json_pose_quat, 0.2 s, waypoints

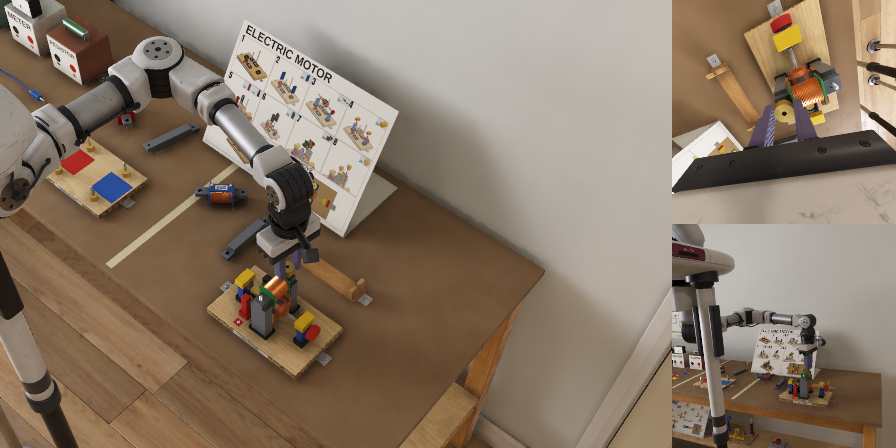R 545 -380 948, 0 0 -100, -99 17 0, 26. Base. Camera -205 -1012 2277, 52 37 -77, 63 -78 5
{"arm": {"position": [0.545, -0.380, 0.948], "rotation": [0.003, 0.643, -0.765, 0.000], "gripper": 0.026}, "base": [0.000, 0.000, 0.000]}

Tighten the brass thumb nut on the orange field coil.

{"arm": {"position": [0.547, -0.378, 0.948], "rotation": [-0.002, 0.408, -0.913, -0.001], "gripper": 0.000}}
